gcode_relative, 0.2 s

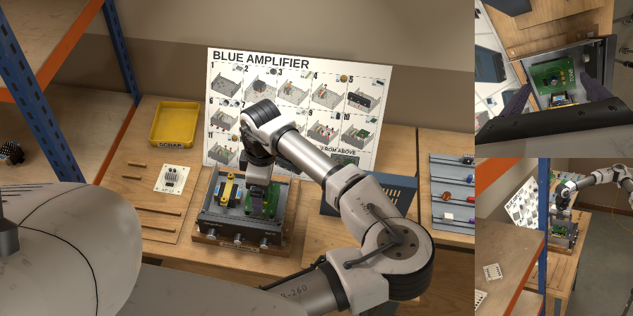R 682 -73 94, 0 0 -100, -100 0 0, 98. Base. Camera 75 -190 961, 61 17 -77, 21 -98 -4

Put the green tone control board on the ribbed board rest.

G91 G1 X-0.3 Y0.7 Z-12.5
